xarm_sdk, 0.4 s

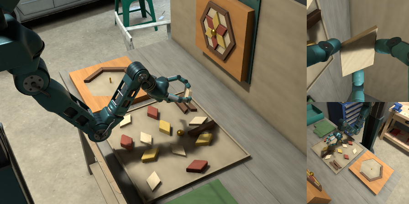R 617 -39 204, 88 -24 -41, 26 -47 84, 50, tips 0 -35 152, 29 17 151, -27 16 152. Base. Camera 43 -1060 1098, 31 72 -62, 90 -43 -6
arm.set_servo_cartesian([617.4, -39.0, 203.8, 116.0, -20.7, 65.0])
arm.set_gripper_position(285)
arm.move_thumb(0.0, -34.9, 152.1)
arm.move_index(28.7, 16.6, 151.4)
arm.move_middle(-27.1, 15.6, 151.8)
base.move(0.0, 0.0, 0.0)

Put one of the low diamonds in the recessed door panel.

arm.set_servo_cartesian([639.1, 76.8, 217.1, 109.6, -4.2, 98.7])
arm.set_gripper_position(199)
arm.move_thumb(0.0, -24.9, 149.0)
arm.move_index(22.6, 8.5, 148.6)
arm.move_middle(-21.1, 8.6, 149.0)
